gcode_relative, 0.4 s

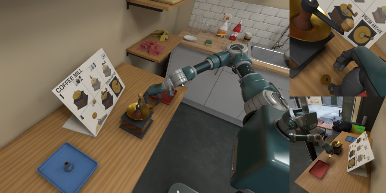R 501 -211 69, 0 0 -100, 97 22 0, 37, tips 14 21 124, 23 72 125, 6 73 125, -10 42 57, -22 41 53. Base. Camera 295 365 675, 30 -67 -68, -87 -48 9

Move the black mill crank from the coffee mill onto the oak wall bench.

G91 G1 X0.3 Y5.5 Z89.4 A0.2 B-0.2 C1.5 S39.1
M100 (index) 0.1 1.0 0.0
M100 (ring) 0.1 -1.6 5.1
M100 (little) -0.1 -0.6 3.4
